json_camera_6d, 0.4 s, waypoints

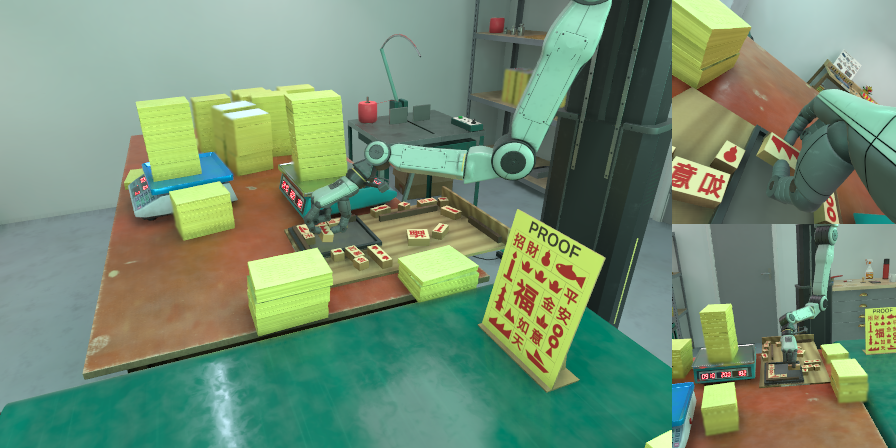R -32 27 1307, -16 91 38, -95 -4 -32, 13, tips 23 34 128, 24 77 131, 8 54 76, -13 51 68. Base. Camera 1439, -4 -90 -44
{"arm": {"position": [-0.032, 0.027, 1.307], "rotation": [0.277, 0.410, -0.869, -0.947, -0.036, -0.319], "gripper": 0.013, "thumb": [0.023, 0.034, 0.128], "index": [0.024, 0.077, 0.131], "middle": [0.008, 0.054, 0.076], "ring": [-0.013, 0.051, 0.068]}, "base": [0.000, 0.000, 0.000]}

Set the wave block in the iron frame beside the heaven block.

{"arm": {"position": [-0.061, 0.030, 1.303], "rotation": [0.334, 0.403, -0.852, -0.924, -0.038, -0.381], "gripper": 0.000, "thumb": [0.023, 0.043, 0.125], "index": [0.025, 0.067, 0.126], "middle": [0.008, 0.053, 0.077], "ring": [-0.013, 0.051, 0.068]}, "base": [0.000, 0.000, 0.000]}
